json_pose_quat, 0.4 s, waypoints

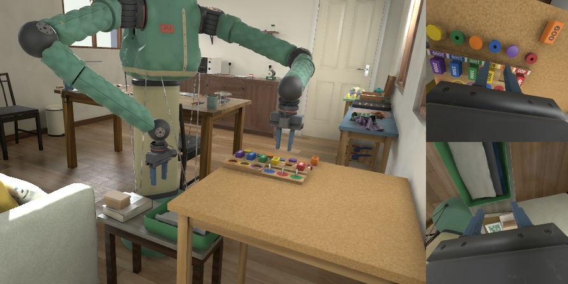R 567 -224 641, 0 0 -100, 56 -83 0, 60. L 872 142 833, 0 0 -100, 82 57 0, 31. Base. Camera 1693 -609 1151, -84 47 -28, 47 88 5
{"right": {"position": [0.567, -0.224, 0.641], "rotation": [0.001, -0.955, -0.296, -0.001], "gripper": 0.060}, "left": {"position": [0.872, 0.142, 0.833], "rotation": [0.002, -0.465, -0.886, -0.001], "gripper": 0.031}, "base": [0.000, 0.000, 0.000]}

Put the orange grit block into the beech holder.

{"right": {"position": [0.567, -0.223, 0.641]}, "left": {"position": [0.905, 0.264, 0.825], "rotation": [0.002, -0.461, -0.887, -0.001]}}
